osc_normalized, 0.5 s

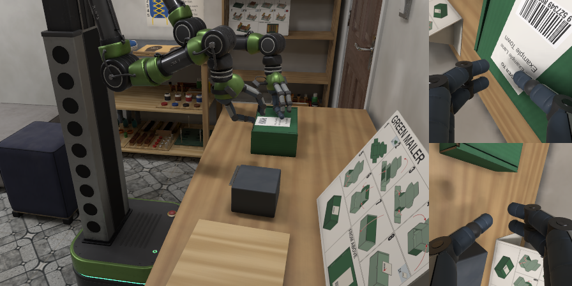R 566 -289 974, 66 22 -72, 68 25 69, 18, tips 0 -18 145, 12 17 147, -12 17 146. L 647 -101 913, 31 -70 -65, -23 61 -76, 28, tips 0 24 146, 12 -21 147, -12 -21 146. Base. Camera 632 -1300 1378, -16 88 -44, 98 18 -1

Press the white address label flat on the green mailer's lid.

[0.000, 0.000, 0.000, 0.003, 0.001, 0.002, 0.72, 0.000, 0.000, 0.000, 0.000, 0.000, 0.000, 0.000, 0.000, 0.000, 0.114, -0.079, 0.019, -0.008, 0.019, -0.010, 0.30, 0.000, -0.016, -0.001, 0.000, 0.000, 0.000, 0.000, 0.000, 0.000, 0.000, 0.000, 0.000]
